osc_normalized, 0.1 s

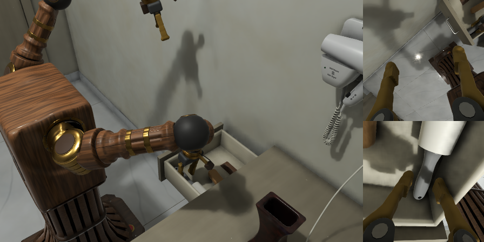R 398 -272 52, -11 11 -99, -99 0 11, 38. L 522 36 490, 23 -10 -97, -42 -91 0, 100. Camera -116 -892 996, 47 60 -65, 79 -62 0

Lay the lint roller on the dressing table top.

[-0.003, -0.004, -0.035, 0.000, 0.000, 0.000, 0.24, 0.000, 0.000, 0.000, 0.000, 0.000, 0.000, -1.00]
